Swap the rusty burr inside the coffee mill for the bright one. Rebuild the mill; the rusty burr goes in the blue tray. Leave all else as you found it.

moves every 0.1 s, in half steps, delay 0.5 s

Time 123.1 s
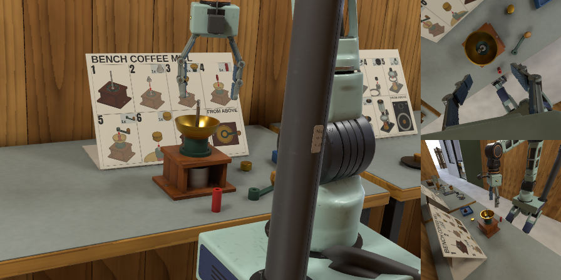C518 R505567536500600501599500511091e537473458

R507588483
R504572491
R504548495
R501526498
R500510500
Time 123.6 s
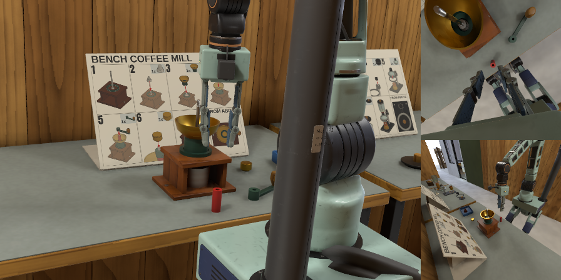C518 R510588522500600500599500511038e540472453

hold
hold
R500514500
R500530500
R500540500
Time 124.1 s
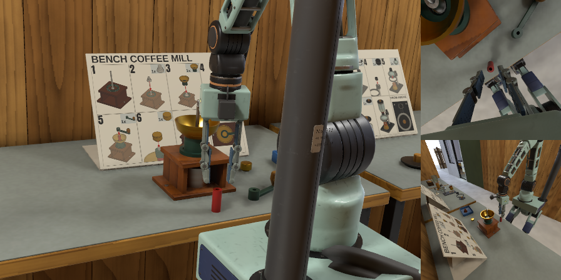C518 R511605519500600500599500511038e535474461

R500538500
R501532498
R500522500
R500510500
hold
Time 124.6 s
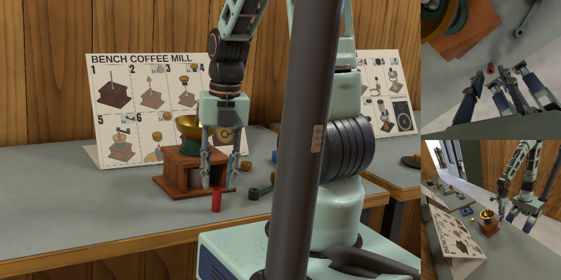C518 R511609519500600500599500511038e534475463

R500500500
R500500500500502500476
hold
hold
hold
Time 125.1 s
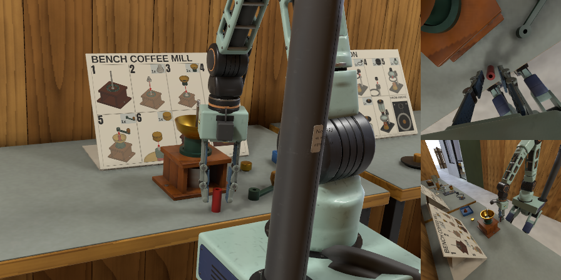C518 R512615519500600500599500511038e530477468

R500500500500500500494
hold
hold
hold
R499488502
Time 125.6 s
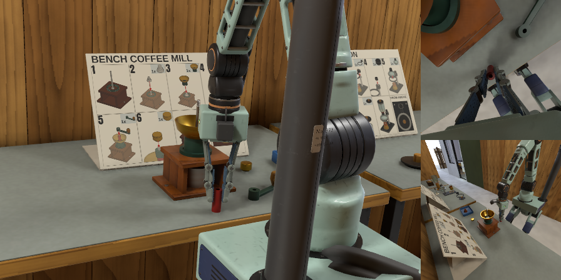C518 R512615519500600500600500510018e530477468

R499472502
R499444502
R498418503
R497402508
R494394515
R491396523
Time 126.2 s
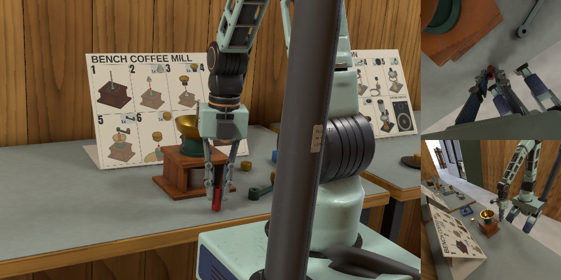C518 R511613519500600500600500510018e531476467

R488400531
R484402540500498500500
R482406546
R478412558
R474422567
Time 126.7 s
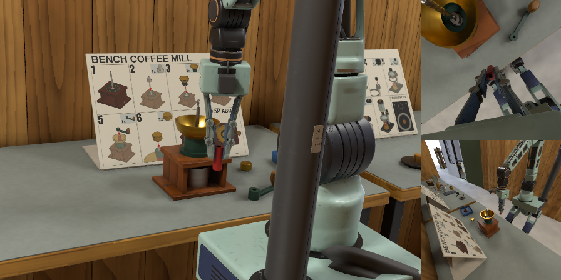C518 R510589522500600500600500510018e539472454

R469438581
R465458586
R471494571
R482522549
R491528526
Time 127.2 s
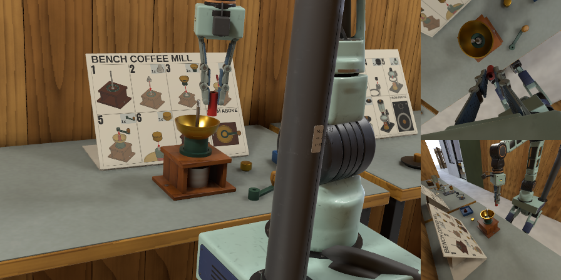C518 R505564534500600500599500511018e540472454

R496520509
hold
R500502500
hold
hold
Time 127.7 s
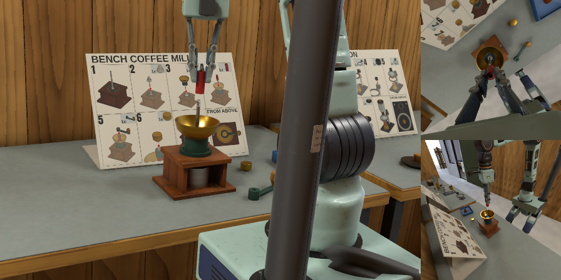C518 R499559551500600500599500511018e530477469

hold
R500504500
R500508500
R500510500
R500510500
R500510500
R500510500
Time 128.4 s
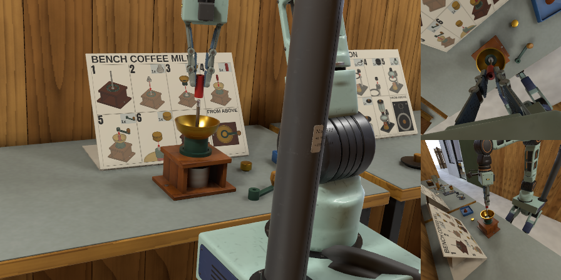C518 R498561552500600500599500511018e530478470

hold
hold
hold
R500522500
R500546500
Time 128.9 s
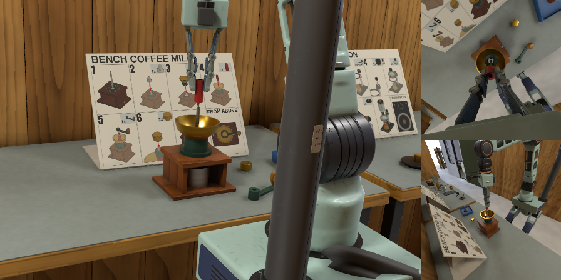C518 R498564552500600500599500511018e529478471

R500562500
R500566500
R500558500
R500546500
R500528500
